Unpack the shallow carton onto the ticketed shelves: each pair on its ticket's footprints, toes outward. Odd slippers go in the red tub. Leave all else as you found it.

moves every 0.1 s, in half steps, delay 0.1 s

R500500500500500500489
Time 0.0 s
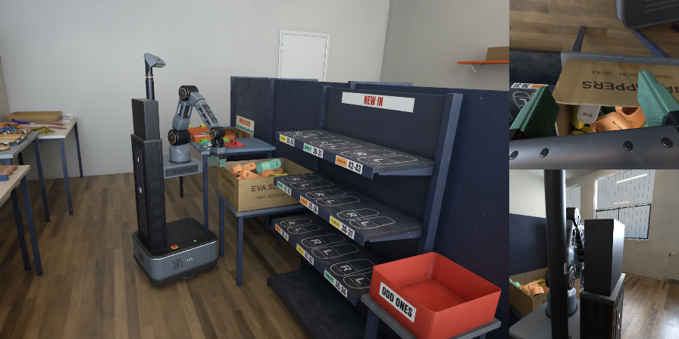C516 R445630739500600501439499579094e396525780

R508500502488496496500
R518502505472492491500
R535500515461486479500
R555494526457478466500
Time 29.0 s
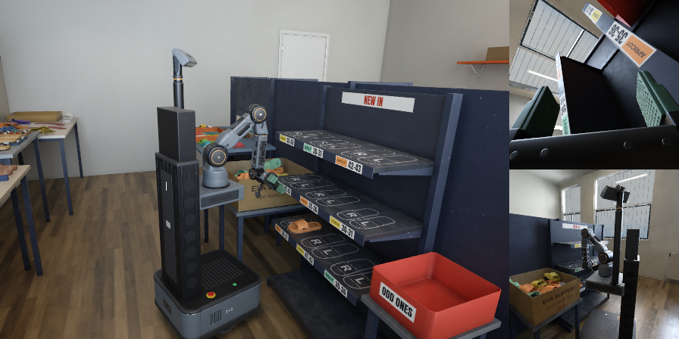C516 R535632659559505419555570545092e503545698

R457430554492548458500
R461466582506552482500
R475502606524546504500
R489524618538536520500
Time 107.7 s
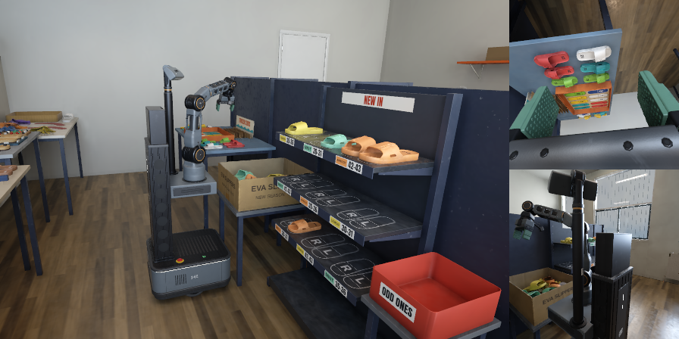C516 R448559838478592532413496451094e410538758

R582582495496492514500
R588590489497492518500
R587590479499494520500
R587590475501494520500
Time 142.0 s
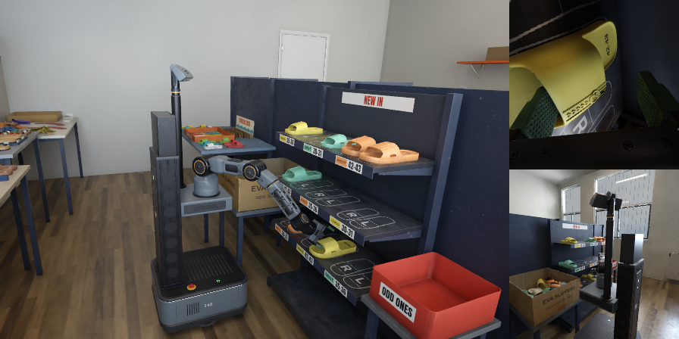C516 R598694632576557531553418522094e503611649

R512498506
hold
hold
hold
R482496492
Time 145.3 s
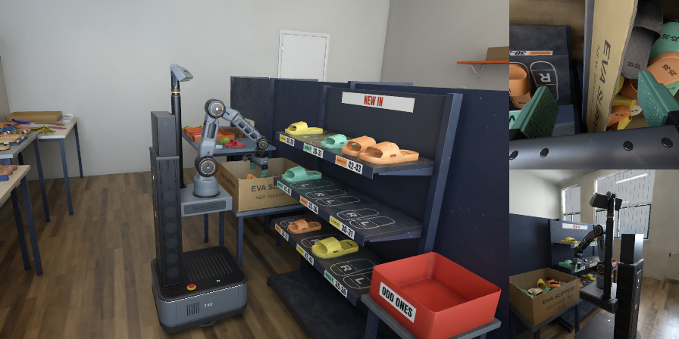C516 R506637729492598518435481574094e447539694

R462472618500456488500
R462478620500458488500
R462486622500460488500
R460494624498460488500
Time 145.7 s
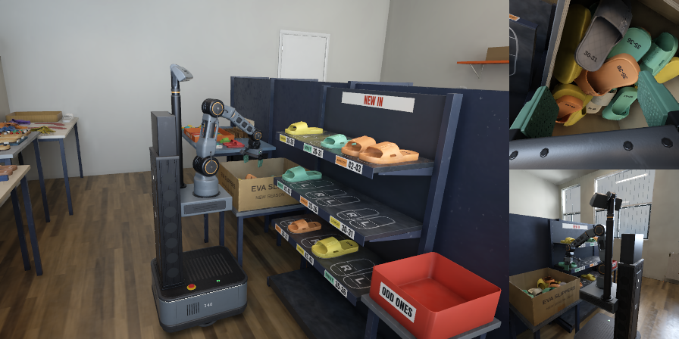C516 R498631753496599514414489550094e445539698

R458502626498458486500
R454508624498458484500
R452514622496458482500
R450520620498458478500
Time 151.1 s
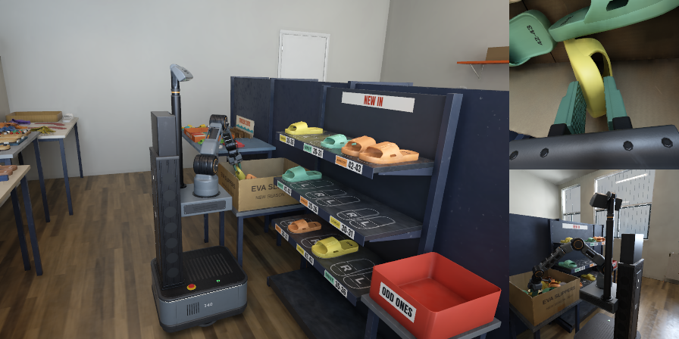C516 R473662825527594519411532468024e447566748

hold
hold
R504482498
R508458498498500504500
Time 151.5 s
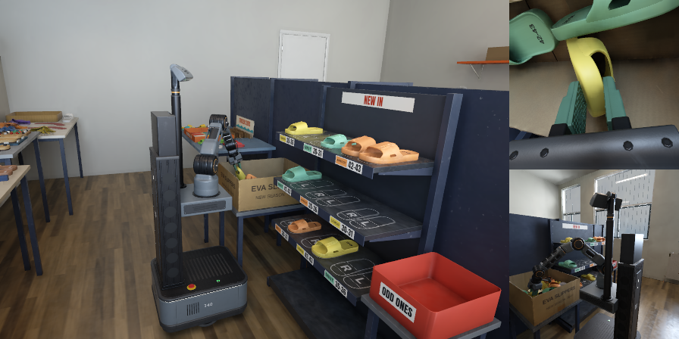C516 R473661825527594519411532468023e447566748

R508444496
R508444498
R510442498
R512438498
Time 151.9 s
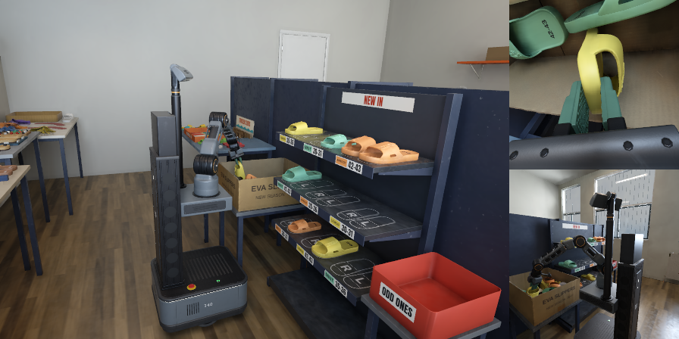C516 R475649825526595519410531468017e447561744

R512428496498500502500
R514418494498502502500
R520400492500502502500
R528384488500504504500
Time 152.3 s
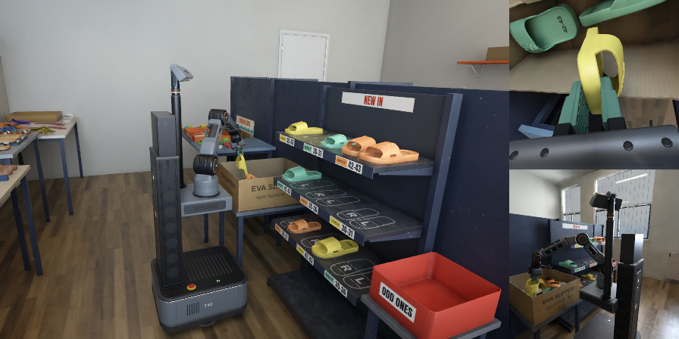C516 R478633824525595518410529468017e447557739

R534378476502506506500
R540382462502508508500
R546392446504510512500
R552404432506514516500
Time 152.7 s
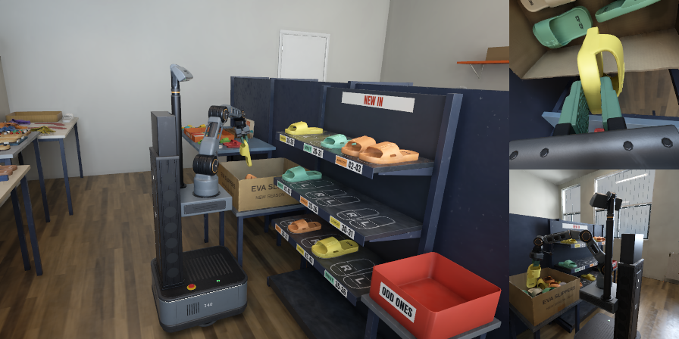C516 R486607818520596518407525473017e449551730

R556420418506518518500
R558432408506522520500
R556442402506524522500
R554446398506528524500
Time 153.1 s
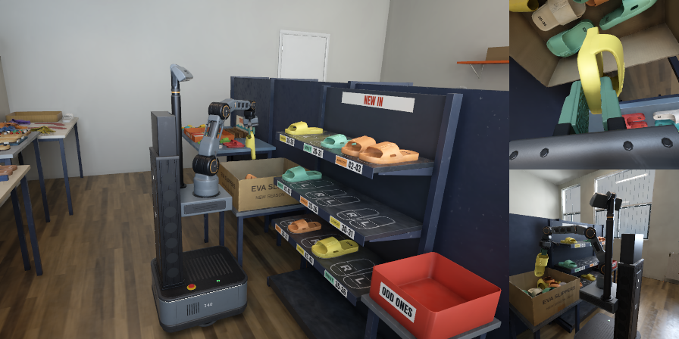C516 R498590800509597521401512488017e451545718

R552450394506530524500
R548454394504530524500
R540456402502528524500
R532460412500526522500
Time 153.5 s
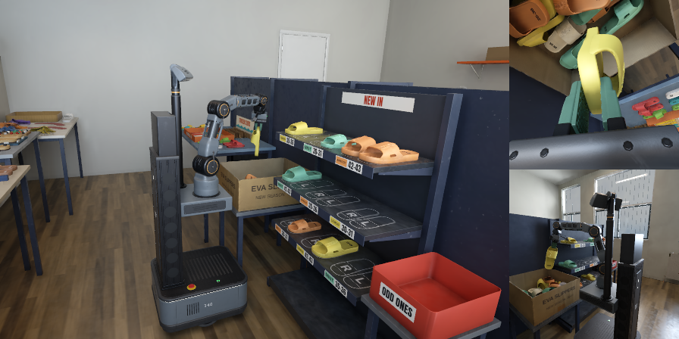C516 R508579777496597525401493509017e451542706

R524468428498522518500
R516476446498516514500
R510486472498508508500
hold
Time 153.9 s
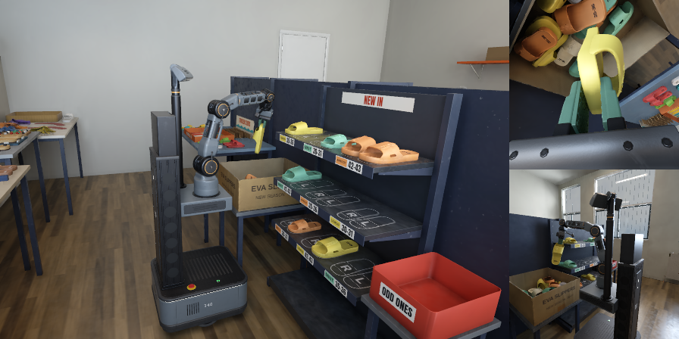C516 R513573763487596525405481523017e452541702

hold
hold
B499500499
R500500500 B493500492
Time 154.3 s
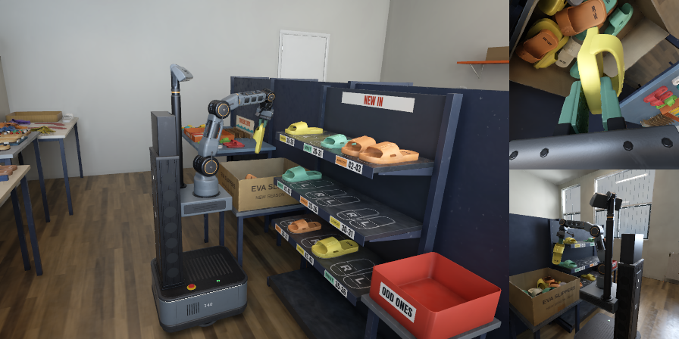C516 R513573763487596525405481523017e453541702

B481500478
B467501462
R498498496 B455502448
B447503439
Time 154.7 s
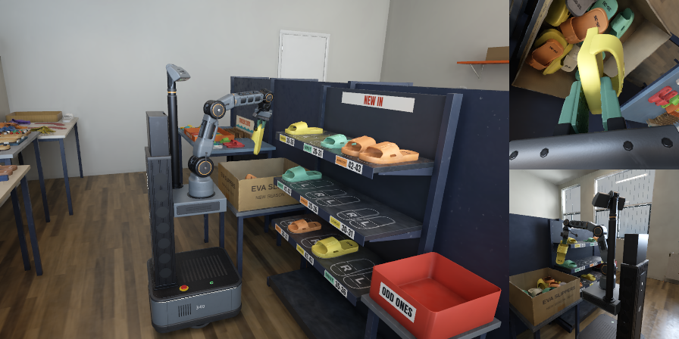C516 R510573752489596526407481531017e447541697

R500498498 B441504433
R500498500500502500500 B438504431
B438504432
R500500500 B442504437
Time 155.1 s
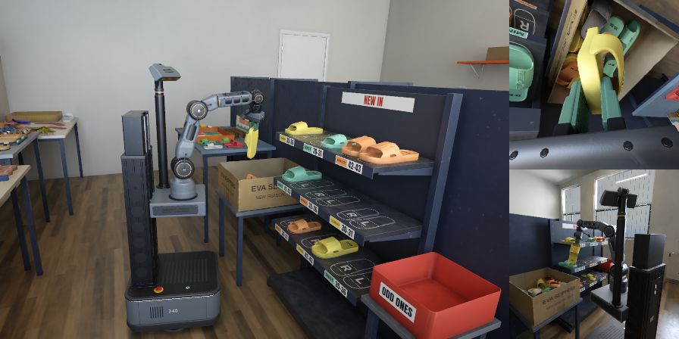C516 R497573724495596528415481550017e425541684

B450503444
B460502457
B472501470
R501500502 B485501485
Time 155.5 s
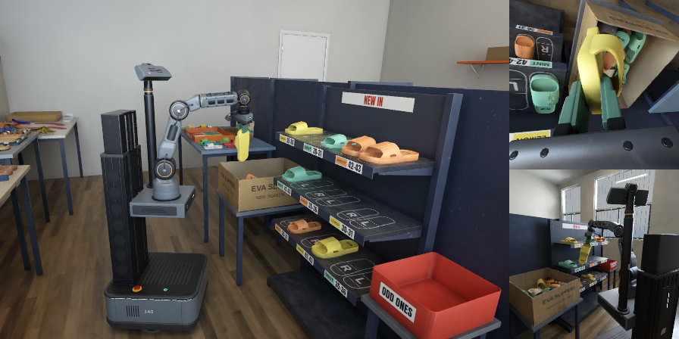C516 R484573705499596528424481562017e404541676

R502500504500498500500 B499501492
B511500488
B522500473
B532499458
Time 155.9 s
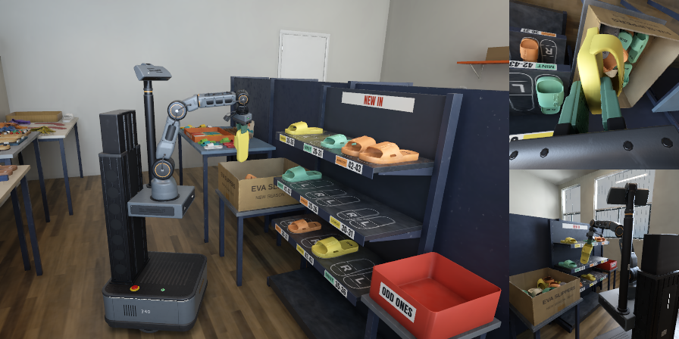C516 R485573702500596528426481564017e403541675

R503500496 B542498446
B549497437
B555497431
B560496427
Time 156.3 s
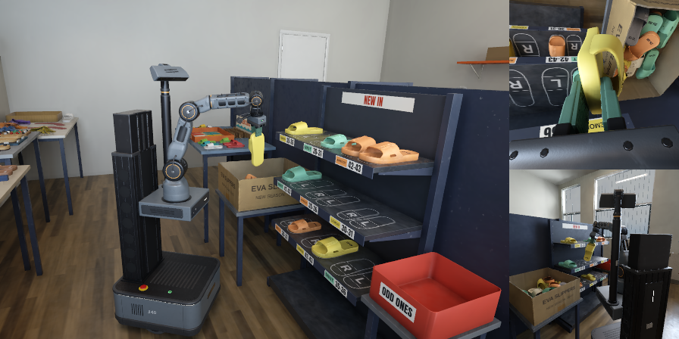C516 R507573679504596528437481575017e419541668

R502500499500502500500 B563496423
B563495422
R499500499 B562495424
B559496428
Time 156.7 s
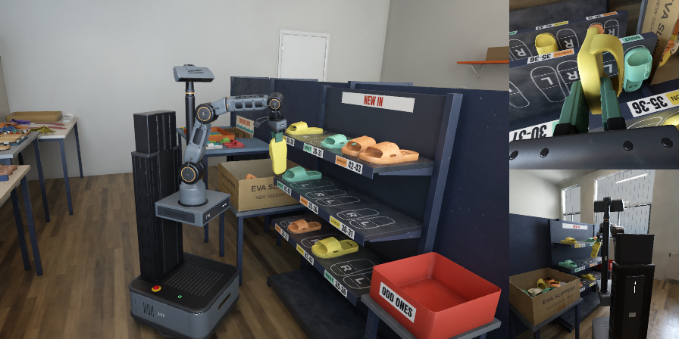C516 R532573643511596526457481588017e443541652

B555496436
B548497443
B540497453
R498498503 B530498466
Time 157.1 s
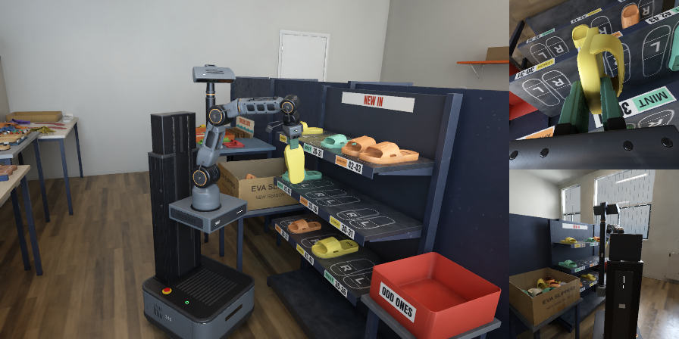C516 R546573608515596523474481595017e461541633

B520499478
B509499492
R500498504
hold
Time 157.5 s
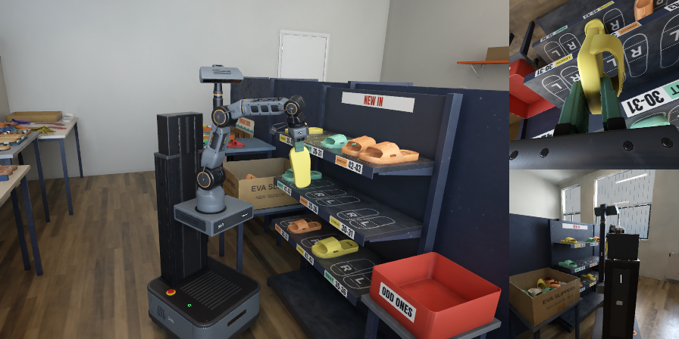C516 R549573598517596522480481596017e467541625

R500500500
hold
hold
hold
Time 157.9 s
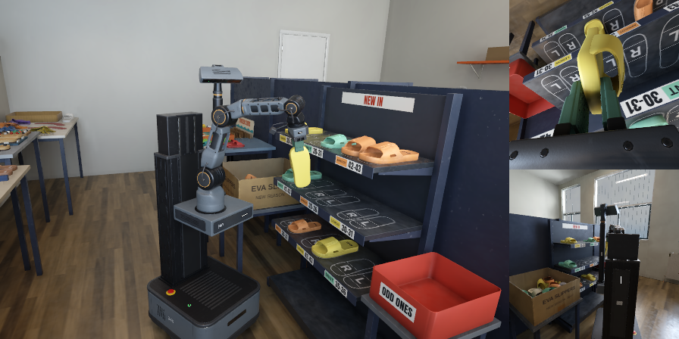C516 R549573598517596522479481596017e467541626

R506520487512504493500 B500500500
R514542476527508486500
R518560460537514480500
R517566448543522477500
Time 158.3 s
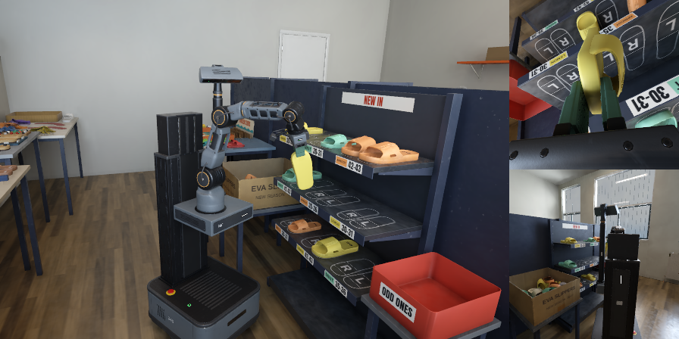C516 R551579595524591534482470594017e468541624

R514570436548528475500
R510570425551532474500
R504570419553536475500
R498568419554536477500
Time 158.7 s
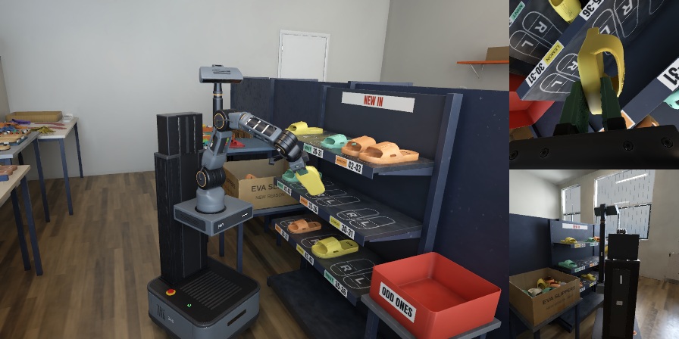C516 R554594581550567555493440580017e470544614

R493566419555536478500
R491566420555534478500
R490568421558532477500
R492570425558532477500
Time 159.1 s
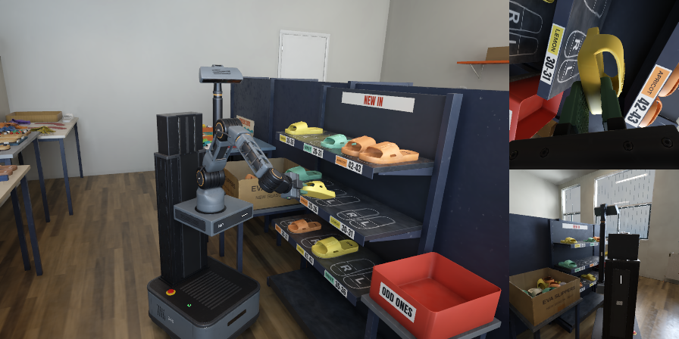C516 R552608563574532559498413550017e474552598

R499572430558528477500
R505574440558524477500
R519576453555520478500
R529570468549516482500
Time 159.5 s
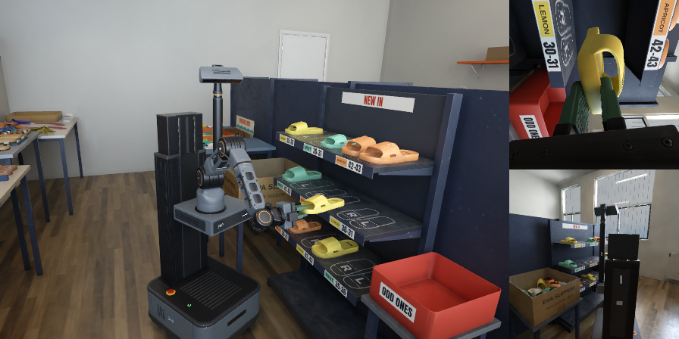C516 R552624548587494549488401509017e478568581

R539554488532510489500
R540534504516504495500
R527514509
R511504505
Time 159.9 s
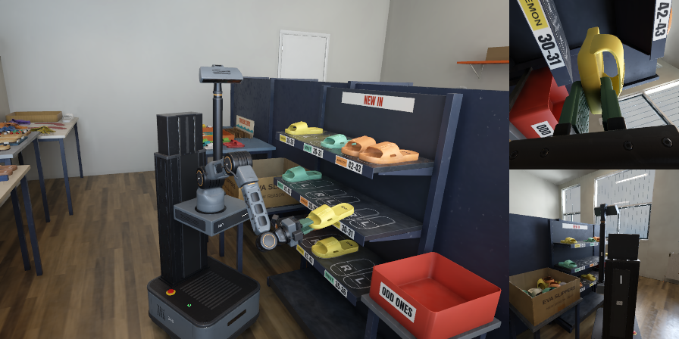C516 R560635546589479540481402490017e485583575

hold
hold
R528502511497500505500
R557508524495502511500
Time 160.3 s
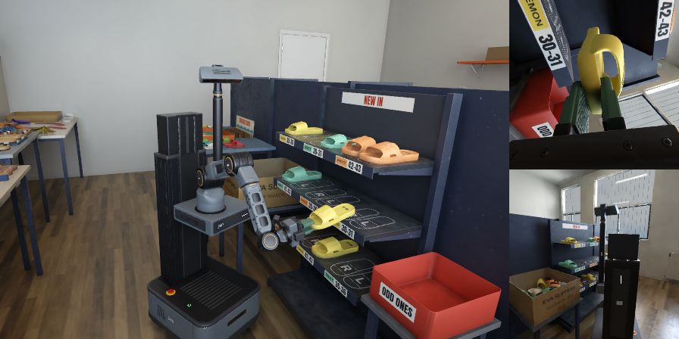C516 R561635547589479540482402490017e486583575

R581512535492502516500
R587514536490502520500
R587514536490502520500
R580514533491502518500
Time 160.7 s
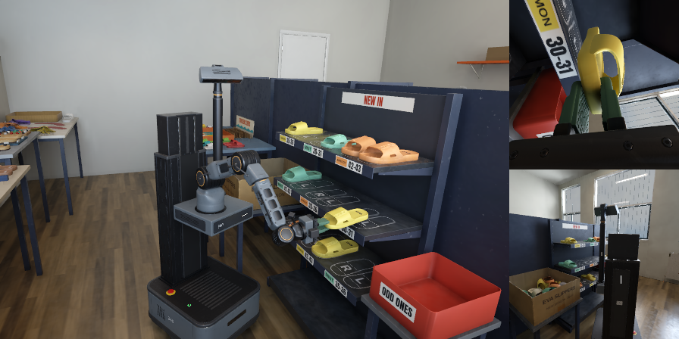C516 R578638554591494540495400496017e493583580

R561514526495502511500
R542514519
R526514511
R517510506499500502529
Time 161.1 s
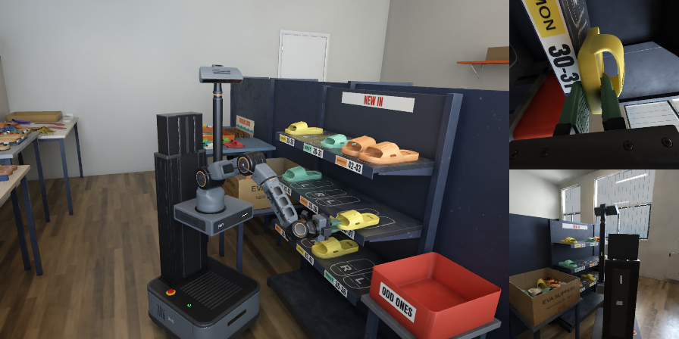C516 R590641559592501540501400500017e499585584

R509504504
hold
hold
hold
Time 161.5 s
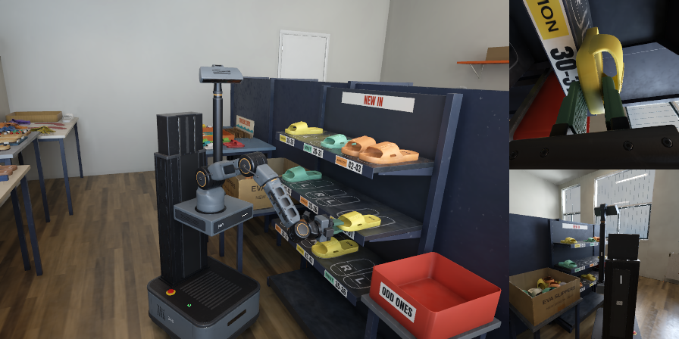C516 R592642560592502540502400500026e500586585

hold
hold
hold
R495500497
R475498488498500504500
